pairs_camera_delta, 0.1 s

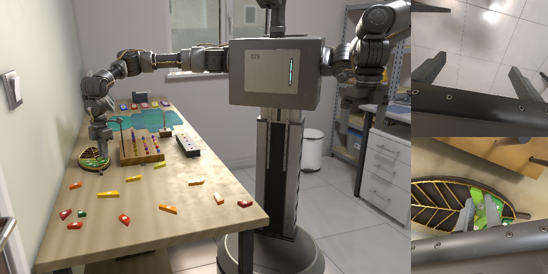R -424 75 1276, 3 94 33, 75 19 -63, 19. L 452 -28 887, 3 94 33, 96 -12 25, 110. Base. Camera 515, -3 -94 -33

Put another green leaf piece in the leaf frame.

R: position x=+0 y=+0 z=+0 grip=+10 | L: position x=+0 y=+0 z=+0 | base forward=+0 left=+0 turn_left=+0.0
